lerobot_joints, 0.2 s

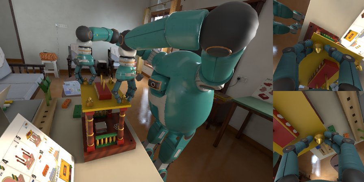R joints 114 51 -87 84 -71 88 -93, 517 -118 293, 0 -1 -100, 86 -52 0, 30, tips 0 -24 145, 12 23 147, -12 23 147. L joints 122 63 -91 118 -67 79 101, 377 114 293, 0 0 -100, 91 42 0, 31, tips 0 25 145, 12 -23 146, -12 -23 147. Torso joints 470. Base. Camera 541 579 539, -40 -83 -38, -92 38 12
{"right_j1.pos": 114.3, "right_j2.pos": 50.8, "right_j3.pos": -87.2, "right_j4.pos": 83.9, "right_j5.pos": -70.5, "right_j6.pos": 87.5, "right_j7.pos": -93.3, "right_grip.pos": 24, "right_thumb_x.pos": 0.0, "right_thumb_y.pos": -24.1, "right_thumb_z.pos": 145.4, "right_index_x.pos": 11.5, "right_index_y.pos": 23.1, "right_index_z.pos": 146.6, "right_middle_x.pos": -11.5, "right_middle_y.pos": 23.5, "right_middle_z.pos": 146.9, "left_j1.pos": 122.1, "left_j2.pos": 62.8, "left_j3.pos": -90.8, "left_j4.pos": 118.3, "left_j5.pos": -66.5, "left_j6.pos": 78.9, "left_j7.pos": 101.3, "left_grip.pos": 24, "left_thumb_x.pos": 0.0, "left_thumb_y.pos": 24.7, "left_thumb_z.pos": 145.1, "left_index_x.pos": 11.5, "left_index_y.pos": -23.4, "left_index_z.pos": 146.4, "left_middle_x.pos": -11.5, "left_middle_y.pos": -23.1, "left_middle_z.pos": 146.6, "t1.pos": 469.6, "forward.pos": 0.0, "left.pos": 0.0, "turn_left.pos": 0.0}

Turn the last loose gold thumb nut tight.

{"right_j1.pos": 112.2, "right_j2.pos": 51.2, "right_j3.pos": -84.0, "right_j4.pos": 84.3, "right_j5.pos": -72.2, "right_j6.pos": 88.9, "right_j7.pos": -119.3, "right_grip.pos": 24, "right_thumb_x.pos": 0.0, "right_thumb_y.pos": -24.2, "right_thumb_z.pos": 145.4, "right_index_x.pos": 11.5, "right_index_y.pos": 23.2, "right_index_z.pos": 146.5, "right_middle_x.pos": -11.5, "right_middle_y.pos": 23.0, "right_middle_z.pos": 146.8, "left_j1.pos": 125.3, "left_j2.pos": 62.7, "left_j3.pos": -95.1, "left_j4.pos": 118.1, "left_j5.pos": -64.7, "left_j6.pos": 76.5, "left_j7.pos": 126.9, "left_grip.pos": 24, "left_thumb_x.pos": 0.0, "left_thumb_y.pos": 24.8, "left_thumb_z.pos": 145.0, "left_index_x.pos": 11.5, "left_index_y.pos": -23.5, "left_index_z.pos": 146.4, "left_middle_x.pos": -11.5, "left_middle_y.pos": -22.8, "left_middle_z.pos": 146.5, "t1.pos": 470.0, "forward.pos": 0.0, "left.pos": 0.1, "turn_left.pos": 0.0}
